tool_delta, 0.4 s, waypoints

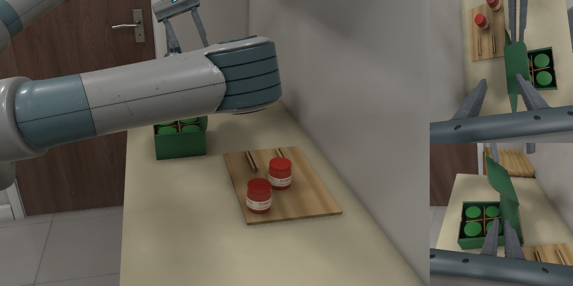R -75 453 1090, 7 59 80, 100 -3 -7, 12. L -67 353 1220, 35 89 -28, -93 30 -21, 66. Base. Camera 1455, -1 47 88, 100 2 0

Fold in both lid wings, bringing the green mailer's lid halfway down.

R462525444495455547513 L408443505487487443500 B500500500
